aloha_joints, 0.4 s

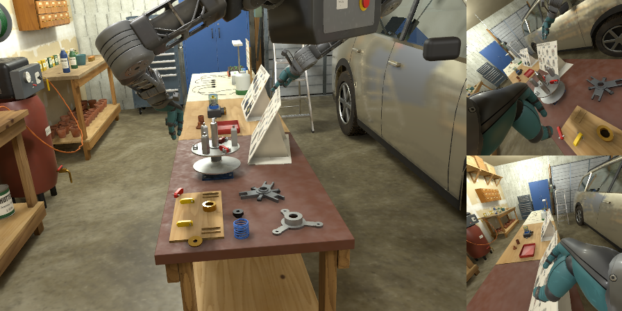R joints 40 78 -83 114 -8 -49 161, 503 -391 319, 57 35 -74, 53 -85 0, 26, tips 15 18 125, 15 76 126, 6 43 74, -10 41 66. L joints 38 64 -71 109 78 -33 -30, 434 207 280, 4 -3 -100, -45 89 -4, 11, tips 15 -28 124, 15 -65 126, 6 -43 74, -10 -41 66. Torso joints 659. Base. Camera -708 1046 704, 68 -65 -34, -71 -70 -6
[0.657, 1.125, -1.244, 1.899, 1.360, -0.573, -0.521, 0.12, 0.015, -0.028, 0.124, 0.015, -0.065, 0.126, 0.006, -0.043, 0.074, -0.010, -0.041, 0.066, 0.701, 1.360, -1.457, 1.989, -0.137, -0.861, 2.814, 0.27, 0.015, 0.018, 0.125, 0.015, 0.076, 0.126, 0.006, 0.043, 0.074, -0.010, 0.041, 0.066, 0.659, 0.000, 0.000, 0.000]

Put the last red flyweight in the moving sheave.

[0.658, 1.124, -1.244, 1.897, 1.361, -0.573, -0.522, 0.11, 0.015, -0.028, 0.124, 0.016, -0.066, 0.126, 0.006, -0.043, 0.074, -0.010, -0.041, 0.066, 0.701, 1.360, -1.457, 1.989, -0.137, -0.862, 2.814, 0.27, 0.015, 0.018, 0.125, 0.015, 0.076, 0.126, 0.006, 0.043, 0.073, -0.010, 0.041, 0.066, 0.659, -0.019, 0.017, 0.253]
